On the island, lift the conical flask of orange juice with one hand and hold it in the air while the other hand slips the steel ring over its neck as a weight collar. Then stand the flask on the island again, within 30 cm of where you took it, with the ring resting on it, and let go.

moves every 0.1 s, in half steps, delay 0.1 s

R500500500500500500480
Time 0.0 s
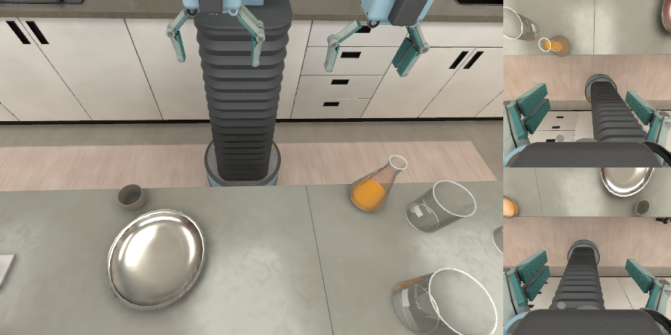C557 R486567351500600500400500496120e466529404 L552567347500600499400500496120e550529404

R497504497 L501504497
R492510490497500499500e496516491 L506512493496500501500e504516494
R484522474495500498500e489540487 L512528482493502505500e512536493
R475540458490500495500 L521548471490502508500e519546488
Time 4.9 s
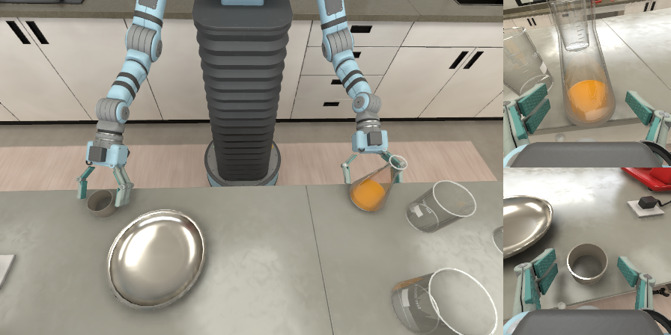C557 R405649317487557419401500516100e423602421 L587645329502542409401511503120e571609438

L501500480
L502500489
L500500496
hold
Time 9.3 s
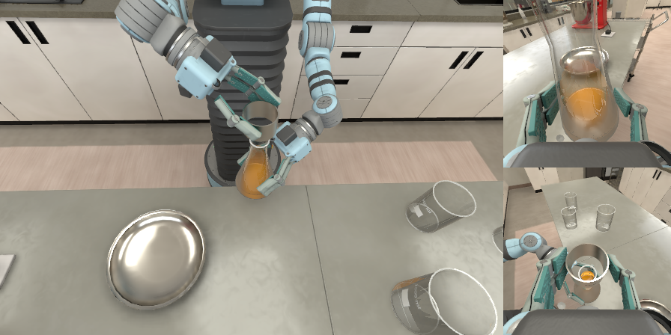C557 R505578326576557469463500407067e453567399 L504625325426542448447510584088e546592414

hold
R500498504
hold
hold
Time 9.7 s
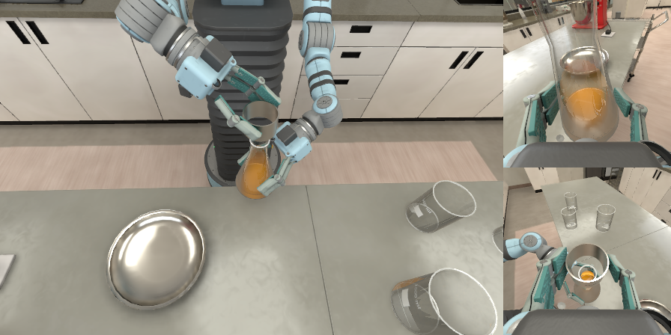C557 R505578326576557469462500407067e453567400 L504625325426542448447510584088e546592414

hold
R502504499
R502512499
R502524499 L500498500
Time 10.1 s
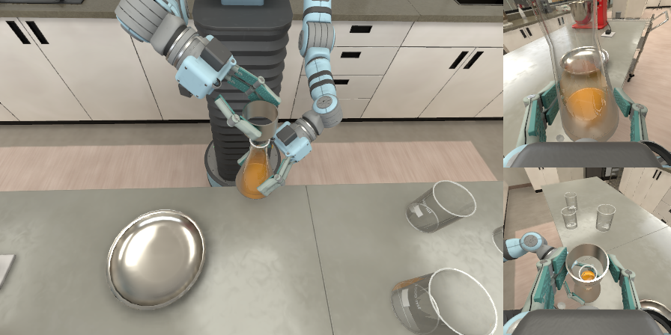C557 R505579326576557470463500407067e453567400 L504625325426542448447510584088e546592414

R502536499
R502546499
R501552502
R499554503
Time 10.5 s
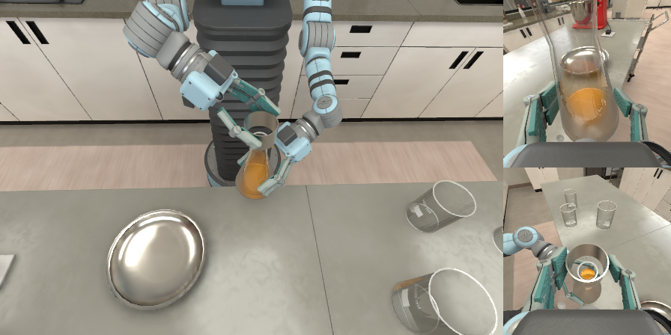C557 R506587326576557470463500407067e453571401 L504625324426542448447510584088e546592414

R499550503
R499546503
R499544503
R498538501
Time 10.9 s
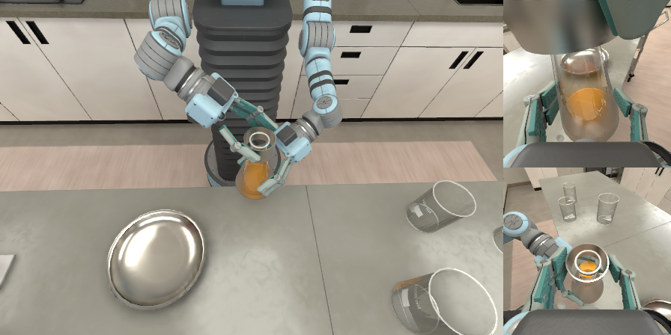C557 R505597326576557470463501407067e453576402 L504625324426542448447510584088e546592414

R499532503
R499528503
R501526502501500502500
R501520502
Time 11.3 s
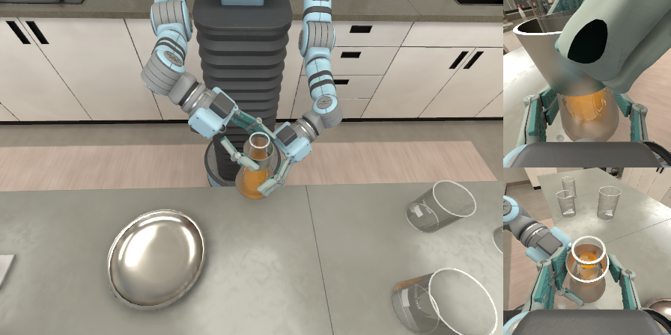C557 R505604326576557470463500407067e453577403 L504625324426542448447510584088e546592414

R501516502
R499512503
R499508503
hold
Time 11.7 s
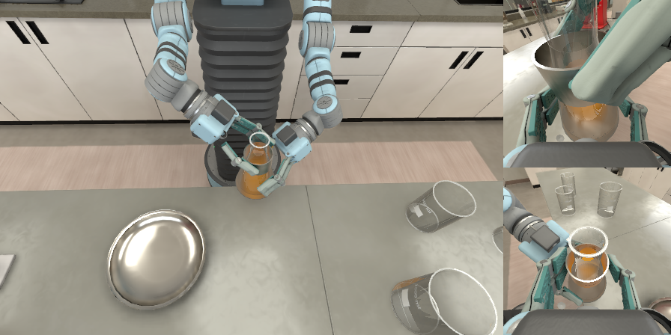C557 R505608326576558469463500407067e453578403 L504626325426542448447510584088e546592414

hold
hold
R501500502500500500521
hold
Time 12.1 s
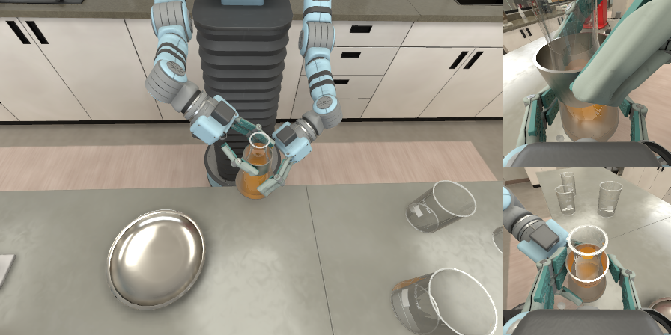C557 R505608326576558470463500407067e453578403 L504626325426542448447510584088e546592414

R501500502
hold
hold
hold
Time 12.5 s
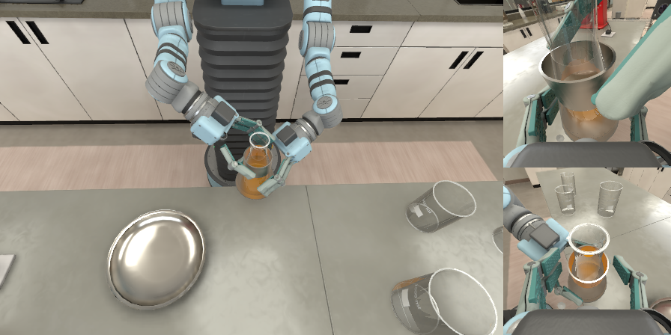C557 R505608326576558470463500407088e453578403 L504625324426542448447510584088e546592414

R495494504
R488488507
R472478511
R456464519
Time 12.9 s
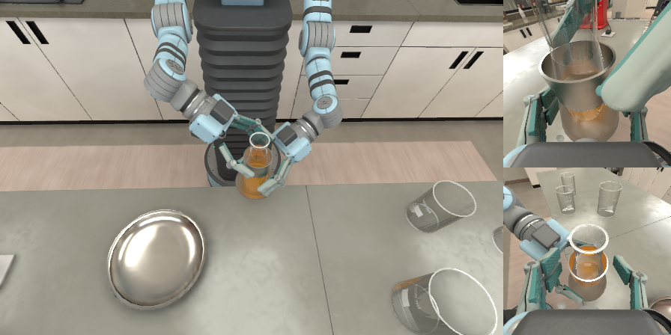C557 R504607327576558469463500407088e451580404 L504625324426542448447510584088e546592414

R445450524
R445444525
R452448521 L504498500
R465458516 L513498499499496498500
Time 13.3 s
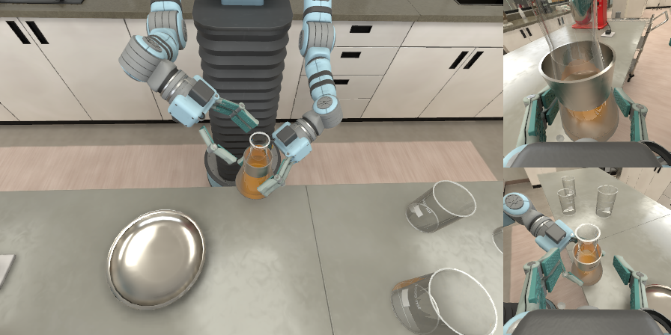C557 R493596331575558469462500408088e445584405 L504625324426542448447510584088e546592414

R480472510502498499500 L527498498499490498500
R491486505 L543498496498486501500
L562500493499480503500
L578500491500472500500
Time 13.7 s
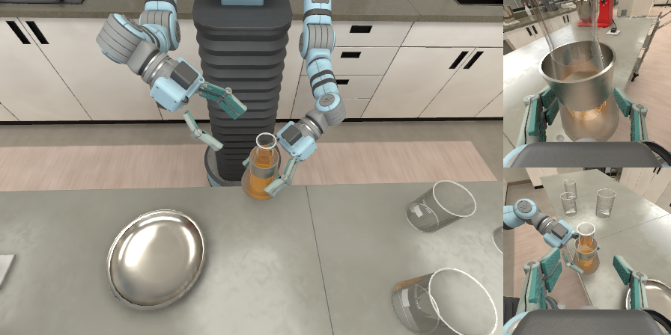C557 R489592332576558470463500407088e443584405 L510625324430542442441511580088e549596417

L591498492500466500500
L600498491498464501500
L602500493498462501500
L603500490499462498500
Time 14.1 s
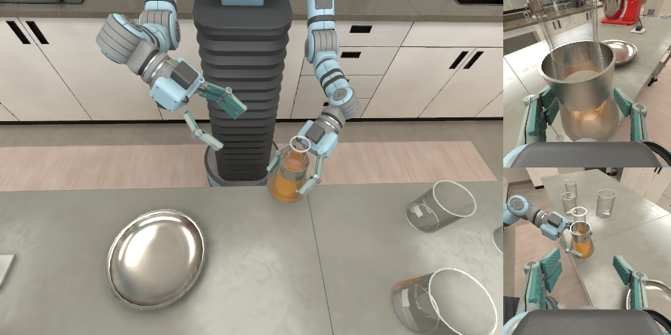C557 R489592332576558470463501407088e443584405 L530626322445542428424510564088e556603424

L600504491499464498500
L595508491499468498500
L591514491500470500500
L582516490500472500500
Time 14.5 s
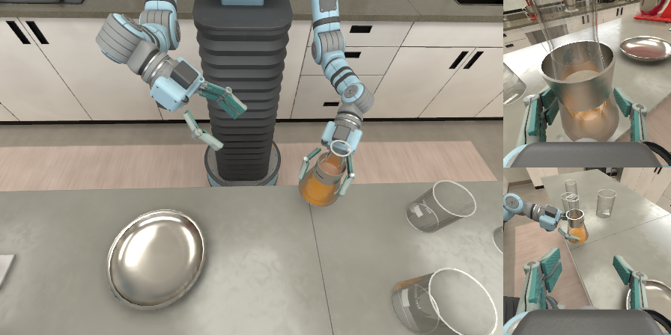C557 R489592332576558470463501407088e443584405 L550627320464542417411511544088e562604428

L574524491499474498500
L562530493499478498500
L550536496499482498500
L538542498502484499500
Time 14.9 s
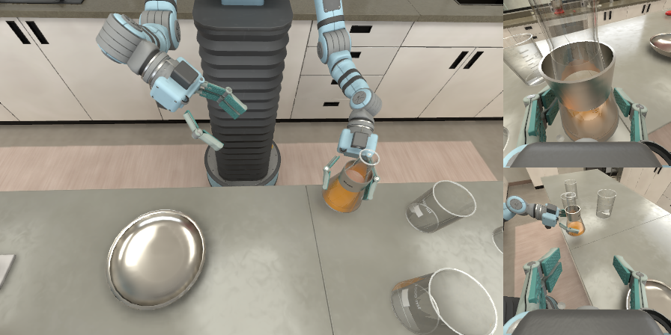C557 R489592332576558470463501407088e443584405 L564632318478542412405511529088e565603428

L525542499502486499500
L513538499502488499500
L504534500500490500500
L501530502
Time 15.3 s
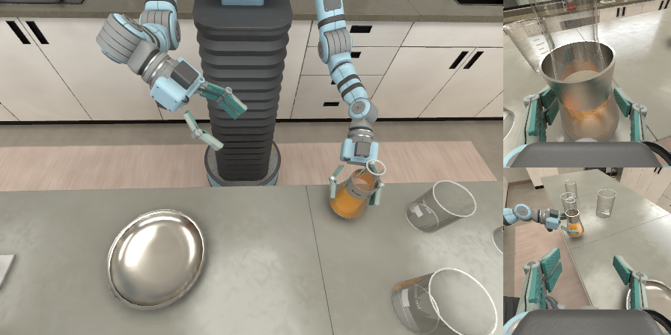C557 R489592332576558470463500407088e443584405 L569641318486542410403511520088e564603426

L501522502499496498500
L501516502502496499500
L501510502502496499500
hold
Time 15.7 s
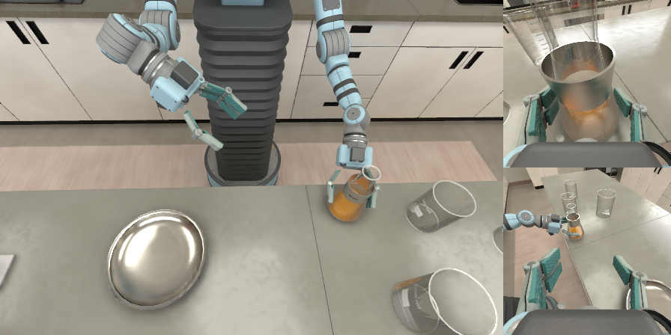C557 R489592332576558470463501407088e443584405 L569645318489542410402511517088e563602426

hold
hold
hold
hold
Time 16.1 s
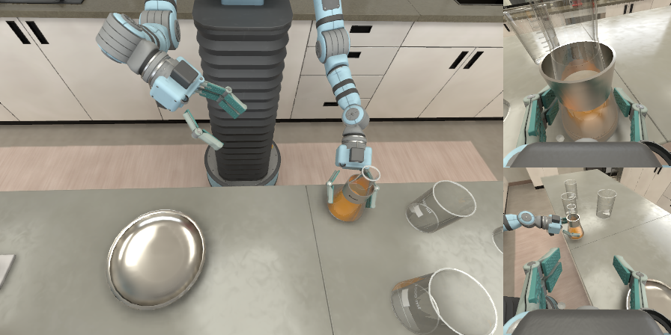C557 R489592333576558470463500407088e443584405 L569645318490542410402511516088e563602426

hold
R499500498
hold
hold
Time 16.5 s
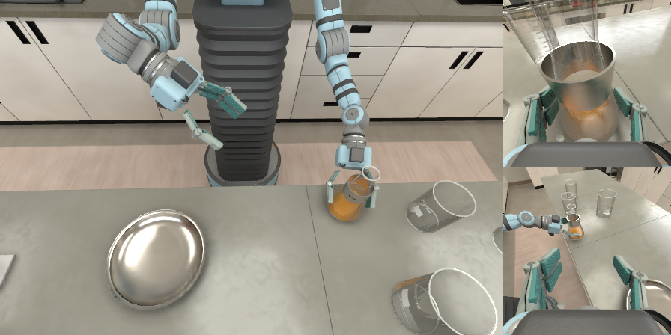C557 R489592332576558470463501407088e443583405 L569645318490542410402511516088e563602426

hold
L500498500500500500500
hold
hold
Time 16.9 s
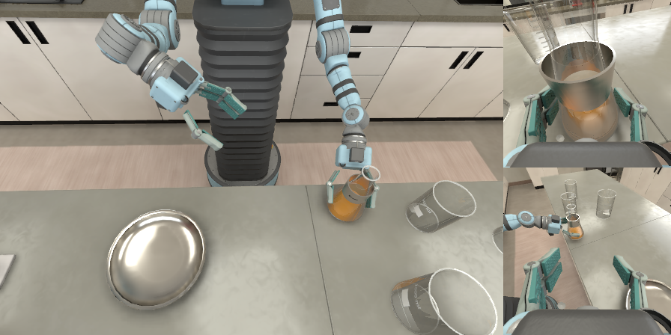C557 R489592332576558470463500407088e443583405 L569645318490542410402511516088e563602426

hold
hold
hold
hold
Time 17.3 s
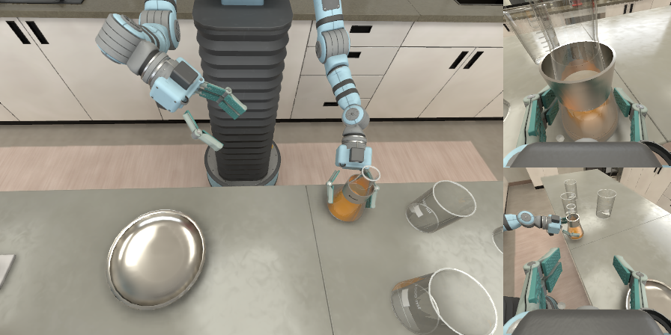C557 R489592332576558470463501407088e443583405 L569645318490542410402511516088e563602426

hold
L501500502500500500527
hold
hold
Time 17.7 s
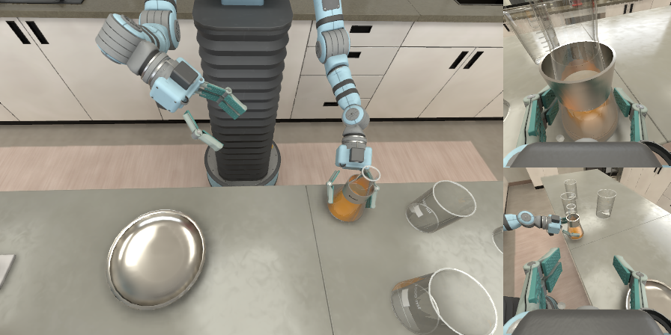C557 R489592332576558470463501407088e443583405 L569645318490542410402511516093e563602426

hold
hold
hold
L499500503500500500505
L499500509
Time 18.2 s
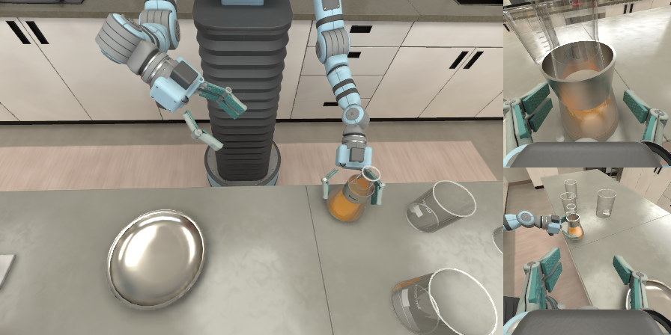C557 R489592332576558470463500407088e443583405 L569646318490542410402511516115e563603426

L503500520
L509496539
L516492558
L526488573
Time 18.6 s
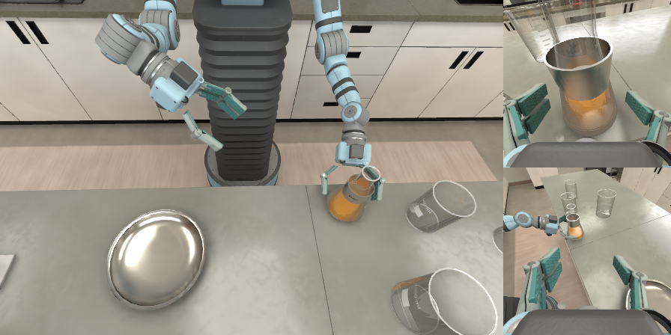C557 R489592332576558470463501407088e443583405 L570645324490543410402511516120e565609435

L535486579
L536484572
L534486560
L527488541
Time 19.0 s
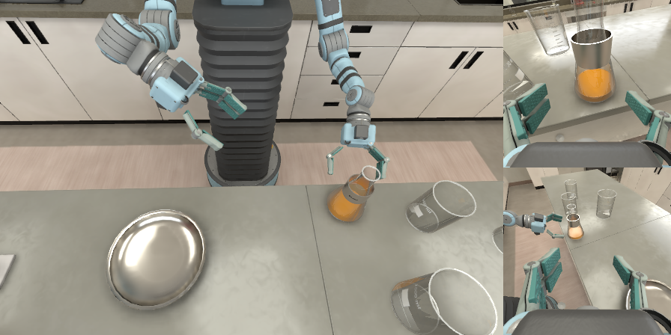C557 R489592332576558470463501407088e443583405 L577642339490543410402511516120e574614451

L522492528
L512496515
hold
hold
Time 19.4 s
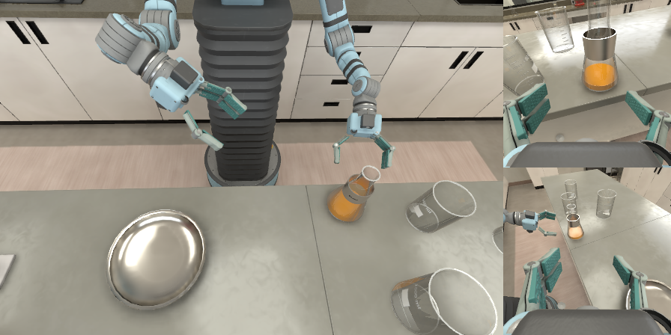C557 R489592332576558470463501407088e443583405 L581641344490542410402511516120e577614455

hold
hold
hold
hold
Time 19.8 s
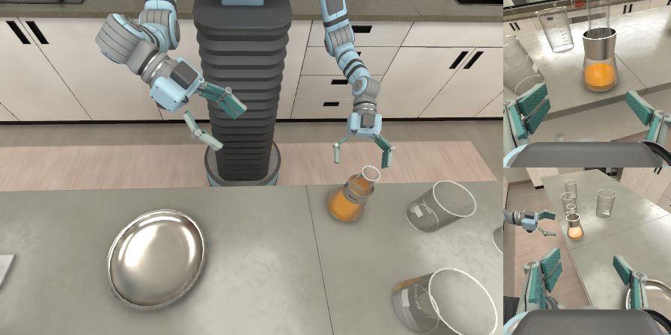C557 R489592332576558470463500407088e443583405 L581641344489542410402511517120e577614455

hold
hold
hold
hold
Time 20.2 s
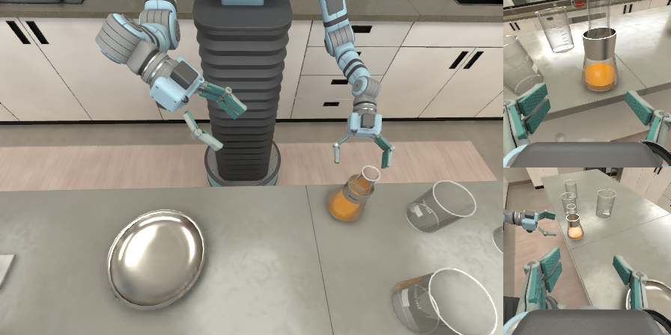C557 R489592332576558470463500407088e443583405 L581641344489542410402511517120e577614455

done
